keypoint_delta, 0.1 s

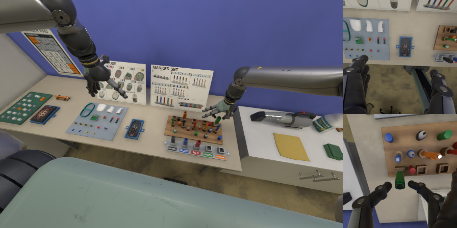R 304 594 403, 0 100 0, -98 1 18, 34, tips 0 -27 145, 23 102 129, 0 25 146, -23 103 129. L -287 373 388, 0 100 0, 98 0 -21, 126, tips 0 76 145, 23 -74 147, 0 -74 147, -23 -74 147. Base. Camera 703, 0 81 58, 100 0 0

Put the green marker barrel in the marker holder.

R500510500505500501496500502t500500500i500500500m500500500r500500500 L500500500 B500500500
